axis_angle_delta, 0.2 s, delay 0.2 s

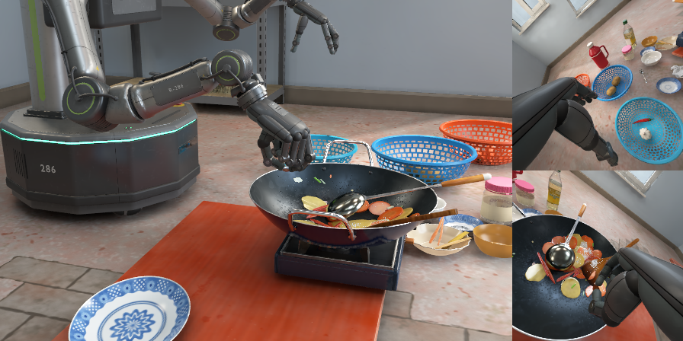R 696 -414 263, 0 4 -100, 99 -12 -1, 2, tips 21 40 128, 22 67 130, 8 53 76, -12 50 68, -26 49 62. L 566 451 421, 0 0 -100, -100 0 0, 114, tips 18 13 147, 25 -124 148, 5 -125 149, -15 -125 145, -33 -123 122. Camera 975 -1531 652, -28 91 -32, 96 30 0

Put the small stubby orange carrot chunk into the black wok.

right position: 3.3 4.7 -8.7; rotation: 0.14 -0.72 0.68 0.6; gripper: 0.0; thumb: 0.0 0.4 -0.2; index: 0.0 -0.3 -0.2; middle: 0.0 0.0 0.0; ring: 0.0 0.0 0.0; little: 0.0 0.0 0.0
left position: 0.0 0.0 0.0; rotation: -0.37 -0.93 0.01 0.1
